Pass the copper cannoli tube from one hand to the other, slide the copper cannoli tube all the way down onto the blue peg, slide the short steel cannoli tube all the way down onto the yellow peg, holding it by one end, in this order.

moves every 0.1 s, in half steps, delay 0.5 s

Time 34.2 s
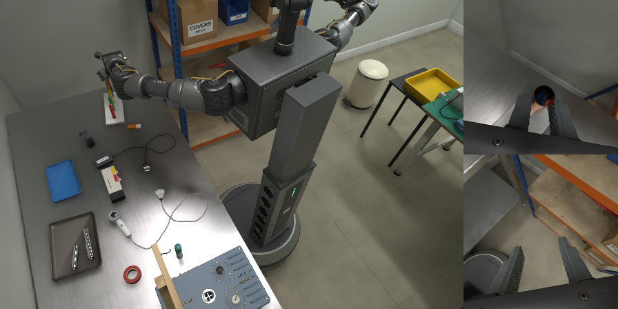C552 R562733628445582514516494598046e659688608 L356782581447571547566501575021e415713493

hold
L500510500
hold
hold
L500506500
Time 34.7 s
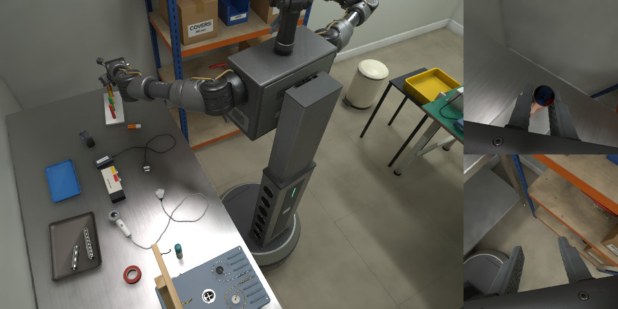C552 R562733628445582514516494598046e659688608 L356786580446570547566501575021e417716494

L500502500499500498516
hold
hold
hold
hold
hold
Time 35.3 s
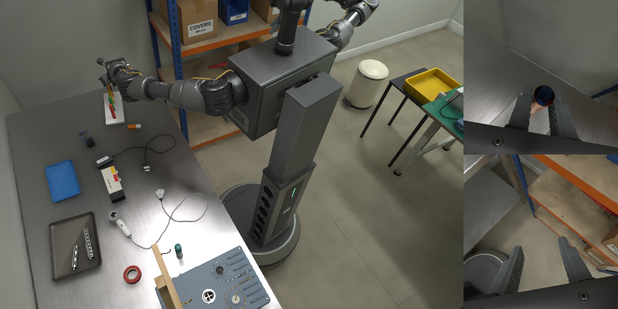C552 R562733628445582514516494598046e659689608 L356786581446570547566501575024e416715494

hold
R500500500
hold
hold
hold
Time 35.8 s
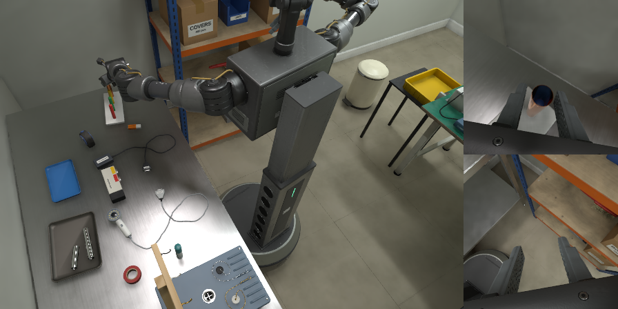C552 R562733628445582514516494598046e659689608 L356787581447571547566500575037e416715494

hold
L499500498
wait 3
L512484488
L524466474
L534454447497500499500
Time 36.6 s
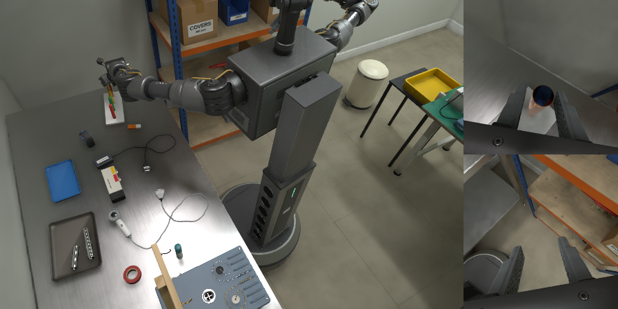C552 R562733628445582514516494598046e659688608 L355787580447571547566500575037e416715494

L535458426492502498500
L523478401485504497500
L508500388478504494513
L500516382473506493500
L495520382473506493500
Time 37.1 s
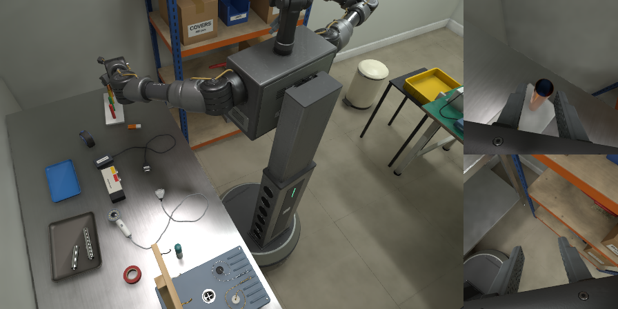C552 R562734628445582514516494598046e659688608 L360781575447571546566501575037e411712484

L495520378473506493500
L495520378474506492500e490478436
L495518378474506492500
L495518378475506494500
L496516379477506493500
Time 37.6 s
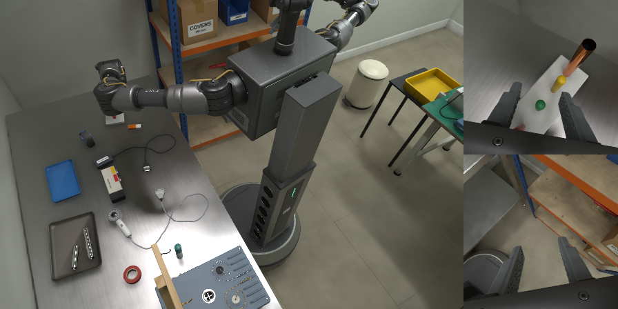C552 R562733628445582514516494598046e659688608 L363780548451580534570512571050e405706464

L496516379479506492500
L498514378479506492500
L498512378479506492500
L498510383481506491500
L498510383481506491500
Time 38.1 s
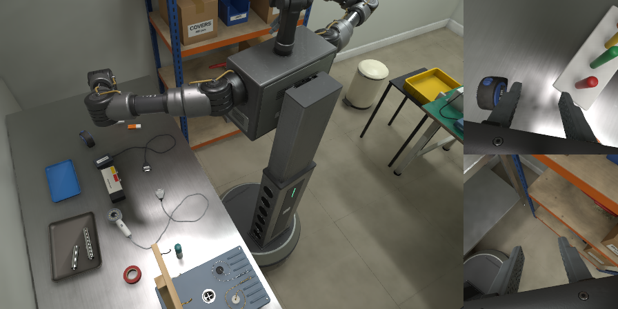C552 R562733628445582514516494598046e659689608 L362785517458589519574522563050e404702447

L500510382481506491500
L501508379481506491500
L501506379481506491500
L502504381482506490500
L504502381482506490500
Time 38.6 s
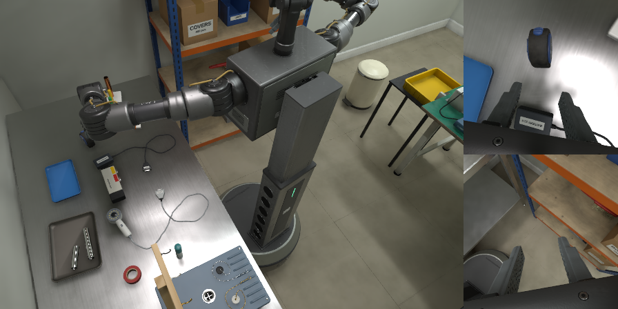C552 R562733628445582514516494598046e659689608 L362788483466594504580527554050e406699430

L504502381482506490500
L503502380480508489500
L506500380480508489500
L507498382481506488500
L508498379480506486500
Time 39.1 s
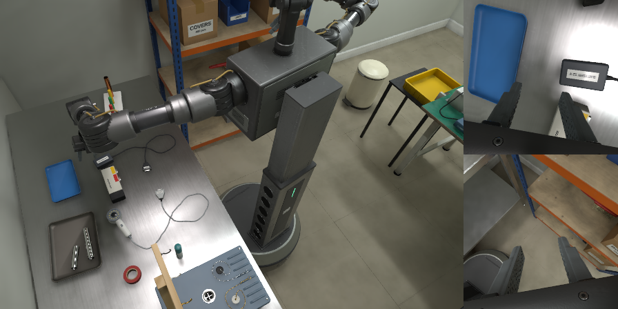C552 R562733628445582514516494598046e659689608 L363789452475596490585527545050e411696416

L509498381479508484500
L509498381479508484500
L512500382478508483500
L512502382477510481500
L511504384476510479500
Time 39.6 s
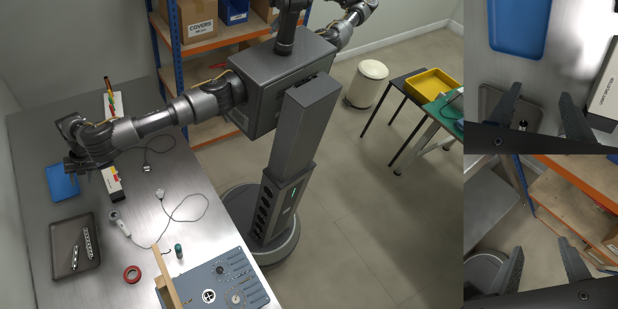C552 R562733628445582514516494598046e659689608 L365789424484596476590524536050e416693406

L510508394476508479500
L507512417477508481500
L504510444485506486500
L503506473490504492500
hold
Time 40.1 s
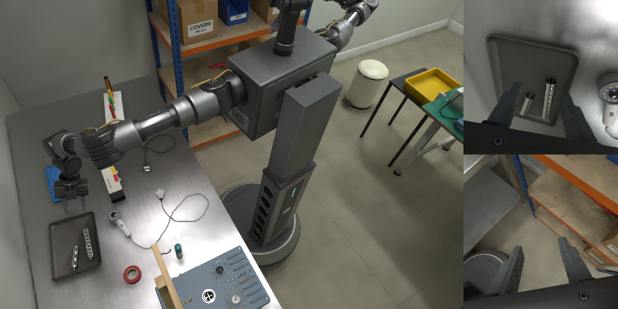C552 R562733628445582514516494598046e659689608 L368790393497591459596514524050e417694404

L500500500
hold
hold
L501514486500500500484
L501530469
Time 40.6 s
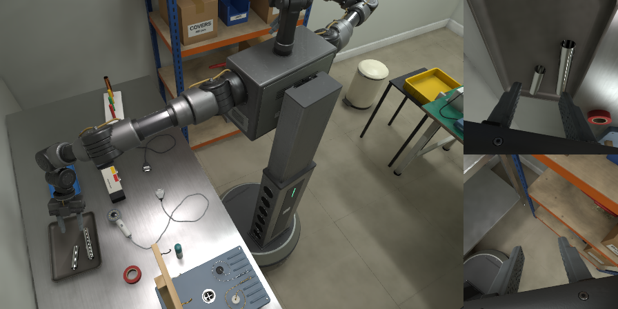C552 R562733628445582514516494598046e659689608 L369792380505586449598506518050e415698408

L501546455
L502558452
L502560460
L501552474
L500542484499500503500
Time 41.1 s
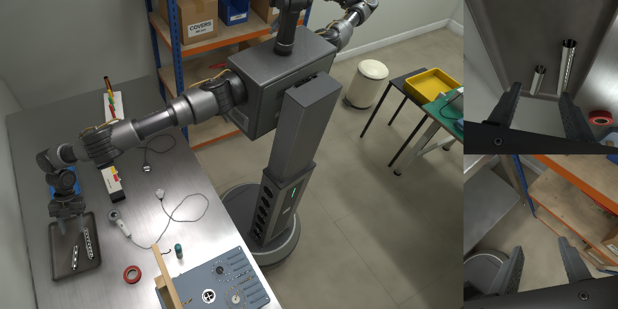C552 R562733628445582514516494598046e659689608 L369795377505585448598506518040e415700409

L501532490
L501518495
hold
hold
L500500500500500500466
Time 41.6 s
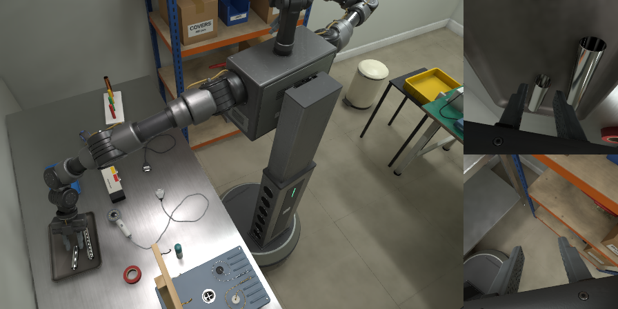C552 R562733628445582514516494598046e659689608 L370808369504585448598506519034e414711415

hold
hold
hold
hold
hold
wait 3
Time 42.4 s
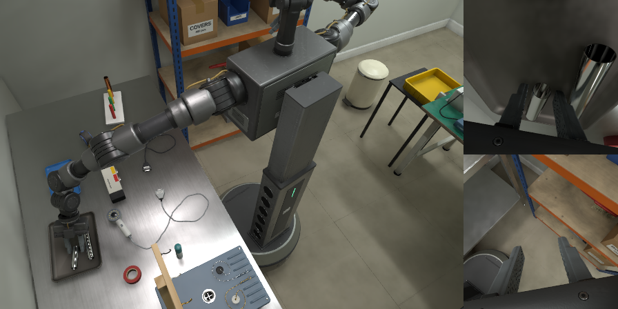C552 R562733628445582514516494598046e659689608 L370811368504585448598507519032e414713416

hold
L502478499
L498452501
L482432517502498503500
L467430538502496508500
L448442561504492514500
L433460579505490520500
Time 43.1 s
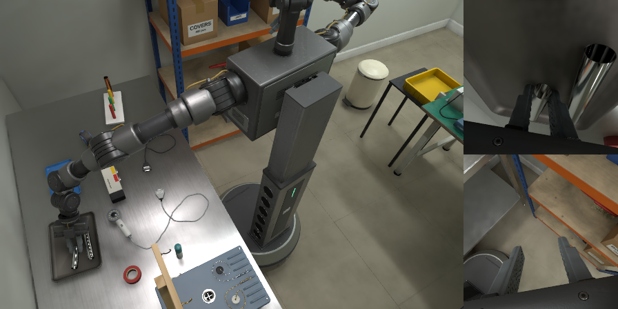C552 R562733628445582514516494598046e659689608 L370809368504585448598507518021e414711415

L428472594504488523500
L429476595505488525500
L433478600506488526500
L438478599508486525500
L442476602508488525500
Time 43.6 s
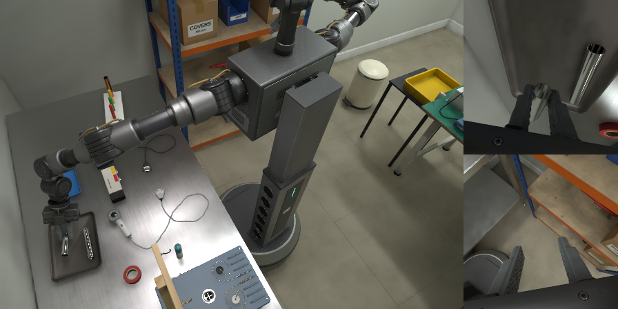C552 R562733628445582514516494598046e659689608 L360794379498587451596516523021e413702414

L446478601510488524500
L448478605509488523500
L454478606509488523500
L459478608509490523500
L463478610510490522500
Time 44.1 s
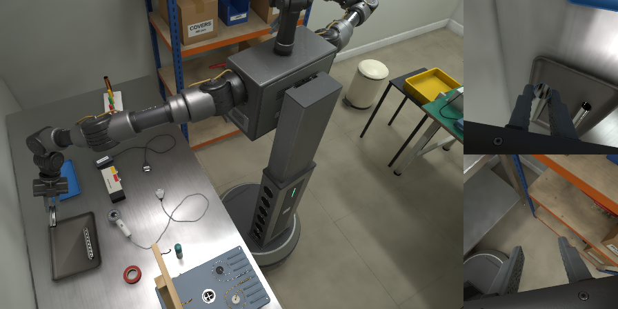C552 R562733628445582514516494598046e659689608 L341787406483588455586536537021e408702426

L467478610511490519500
L471476612512488521500
L476476614512488521500
L481476613512490521500
L485476613511490519500
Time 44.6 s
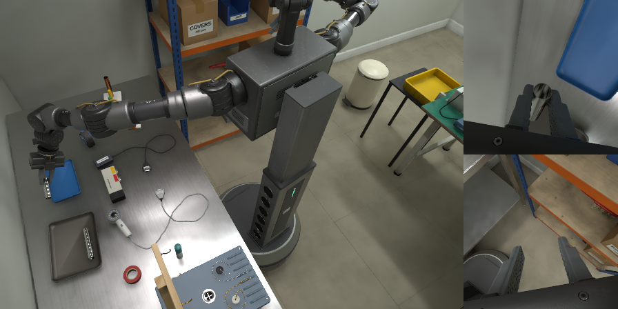C552 R562733628445582514516494598046e659689608 L331782431471587460575547547021e405702441

L492476616513490518500
L499476617514490520500
L504476616514490520500
L507476614516490519500
L512476611515490517500
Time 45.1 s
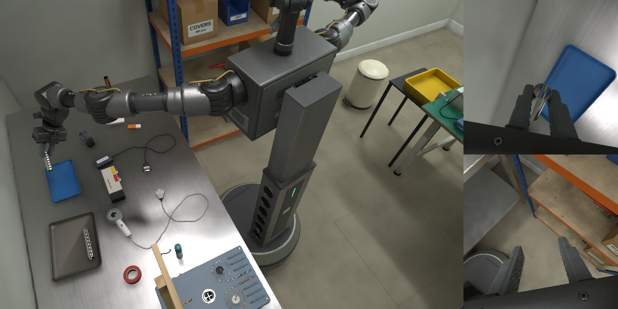C552 R562733628445582514516494598046e659689608 L324776463458584466559553561021e404701456

L519476612515490517500
L525476613516492519500
L530476610517492518500
L533476608517490518500e513490553
L537476606517490518500e517492557
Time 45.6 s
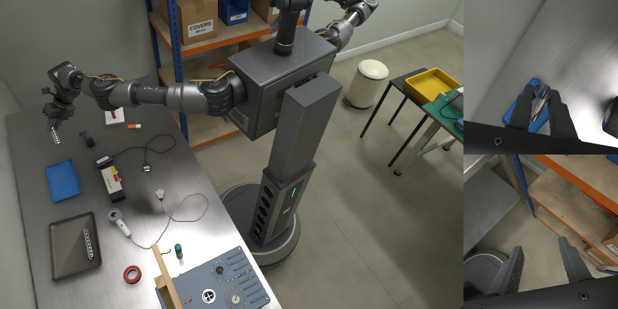C552 R562733628445582514516494598046e659689608 L325770490449581472545554571021e405700470

L542476607519492517500
L547478607519492517500
L549480603519492517500
L552480600521492516500
L554480600521492516500
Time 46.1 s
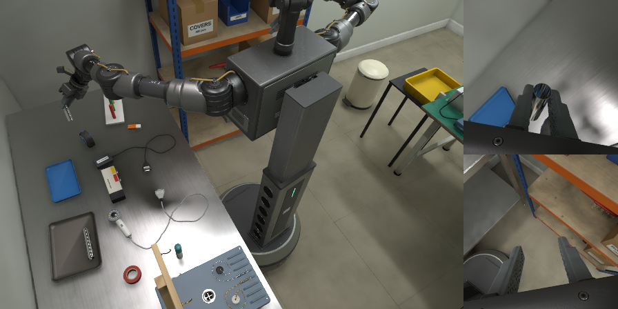C552 R562733628445582514516494598046e659689608 L332764518438575479530548582021e408698483

L558480598522492517500
L561482599525492518500
L561484599526492517500
L558486598529492518500
L550488593532492518500
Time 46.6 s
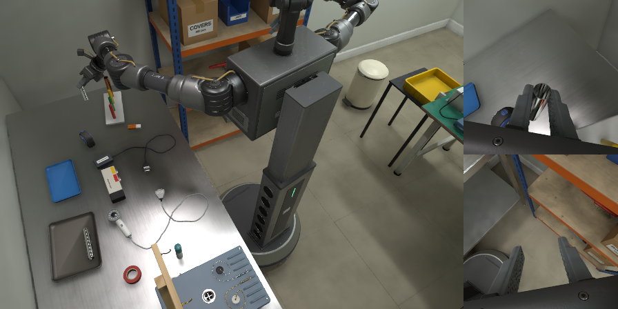C552 R562733628445582514516494598046e659688608 L345759545429569487518536591021e414699497

L542492587532492518500
L526496568527494514500
L513498546520496511500
L504500523511500507500
hold
